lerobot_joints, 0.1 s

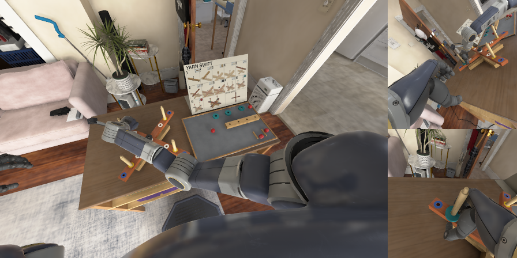R joints -51 54 11 36 -44 -61 91, 593 202 80, 21 34 -92, 86 -50 2, 32, tips 16 15 109, 16 79 110, 6 44 68, -10 42 60, -21 40 54. L joints 97 64 -63 73 117 -94 -75, 382 473 244, 26 -31 -91, -58 70 -41, 56, tips 15 -11 125, 21 -82 126, 4 -82 125, -13 -83 122, -27 -84 109. Torso joints 673. Base. Head -19 56. Camera 100 -19 670, 53 -18 -83, -32 -95 0
{"right_j1.pos": -50.5, "right_j2.pos": 53.5, "right_j3.pos": 11.4, "right_j4.pos": 36.2, "right_j5.pos": -44.3, "right_j6.pos": -60.8, "right_j7.pos": 91.5, "right_grip.pos": 33, "right_thumb_x.pos": 15.6, "right_thumb_y.pos": 14.9, "right_thumb_z.pos": 108.7, "right_index_x.pos": 16.3, "right_index_y.pos": 79.0, "right_index_z.pos": 110.1, "right_middle_x.pos": 6.4, "right_middle_y.pos": 43.8, "right_middle_z.pos": 68.0, "right_ring_x.pos": -9.7, "right_ring_y.pos": 41.8, "right_ring_z.pos": 59.5, "right_little_x.pos": -21.3, "right_little_y.pos": 40.2, "right_little_z.pos": 54.1, "left_j1.pos": 97.5, "left_j2.pos": 63.5, "left_j3.pos": -62.8, "left_j4.pos": 73.0, "left_j5.pos": 116.7, "left_j6.pos": -93.7, "left_j7.pos": -75.1, "left_grip.pos": 59, "left_thumb_x.pos": 15.0, "left_thumb_y.pos": -11.0, "left_thumb_z.pos": 124.7, "left_index_x.pos": 21.1, "left_index_y.pos": -82.4, "left_index_z.pos": 125.7, "left_middle_x.pos": 4.2, "left_middle_y.pos": -82.1, "left_middle_z.pos": 125.2, "left_ring_x.pos": -12.6, "left_ring_y.pos": -82.8, "left_ring_z.pos": 121.8, "left_little_x.pos": -27.0, "left_little_y.pos": -84.3, "left_little_z.pos": 109.0, "t1.pos": 673.2, "forward.pos": 0.0, "left.pos": 0.0, "turn_left.pos": 0.0, "pan.pos": -18.8, "tilt.pos": 55.9}

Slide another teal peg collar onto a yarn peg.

{"right_j1.pos": -50.5, "right_j2.pos": 53.5, "right_j3.pos": 11.4, "right_j4.pos": 36.2, "right_j5.pos": -44.3, "right_j6.pos": -60.8, "right_j7.pos": 91.5, "right_grip.pos": 35, "right_thumb_x.pos": 15.5, "right_thumb_y.pos": 13.2, "right_thumb_z.pos": 109.6, "right_index_x.pos": 15.6, "right_index_y.pos": 80.5, "right_index_z.pos": 110.1, "right_middle_x.pos": 6.4, "right_middle_y.pos": 44.4, "right_middle_z.pos": 72.1, "right_ring_x.pos": -9.8, "right_ring_y.pos": 41.9, "right_ring_z.pos": 62.3, "right_little_x.pos": -21.4, "right_little_y.pos": 39.7, "right_little_z.pos": 57.2, "left_j1.pos": 97.5, "left_j2.pos": 63.5, "left_j3.pos": -62.8, "left_j4.pos": 73.0, "left_j5.pos": 116.7, "left_j6.pos": -93.7, "left_j7.pos": -75.2, "left_grip.pos": 59, "left_thumb_x.pos": 14.9, "left_thumb_y.pos": -11.1, "left_thumb_z.pos": 124.7, "left_index_x.pos": 21.1, "left_index_y.pos": -82.7, "left_index_z.pos": 125.6, "left_middle_x.pos": 4.3, "left_middle_y.pos": -82.1, "left_middle_z.pos": 125.2, "left_ring_x.pos": -12.6, "left_ring_y.pos": -83.0, "left_ring_z.pos": 121.8, "left_little_x.pos": -27.0, "left_little_y.pos": -84.5, "left_little_z.pos": 109.0, "t1.pos": 673.2, "forward.pos": 0.0, "left.pos": 0.1, "turn_left.pos": 0.0, "pan.pos": -18.7, "tilt.pos": 55.8}
